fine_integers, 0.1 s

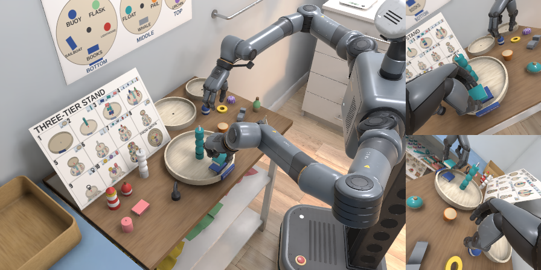R 583 -104 94, 0 0 -100, 50 87 1, 43, tips 17 17 124, 26 77 124, 6 77 124, -13 40 67. L 515 173 92, -7 -15 -99, -90 44 0, 33, tips 17 -22 123, 26 -71 125, 6 -72 124, -13 -42 57. Base. Camera 393 1018 970, 16 -72 -68, -98 -21 0
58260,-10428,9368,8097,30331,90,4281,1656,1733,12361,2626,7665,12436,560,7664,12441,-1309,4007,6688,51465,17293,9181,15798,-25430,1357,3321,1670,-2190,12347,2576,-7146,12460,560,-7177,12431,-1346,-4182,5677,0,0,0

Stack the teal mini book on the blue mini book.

58317,-10432,9327,8100,30334,90,4266,1665,1745,12362,2598,7673,12432,560,7670,12437,-1310,4007,6698,52347,16050,7467,15650,-25422,1299,1825,1752,-3146,12191,2576,-6649,12379,560,-6793,12336,-1322,-4103,5720,-2,0,0
